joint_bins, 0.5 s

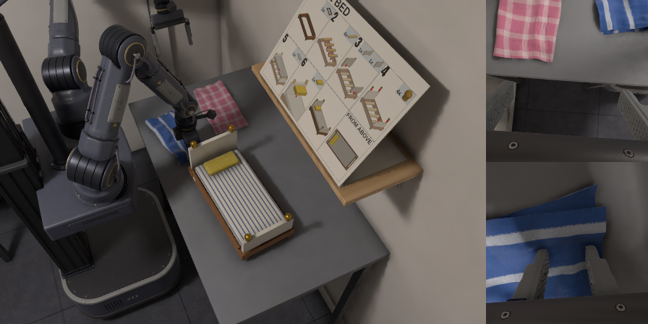R joints -49 50 -33 118 15 27 10, 371 -66 779, 0 0 -100, 1 -100 0, 38. L joints 67 47 80 93 -40 78 -72, 452 282 935, 0 -47 -88, -100 -1 0, 110. Torso joints 460. Base. Camera 138 -1022 2019, 25 54 -81, 91 -40 1

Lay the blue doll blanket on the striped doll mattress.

107 113 119 126 121 149 138 87 128 128 128 128 128 128 128 255 128 128 128 128
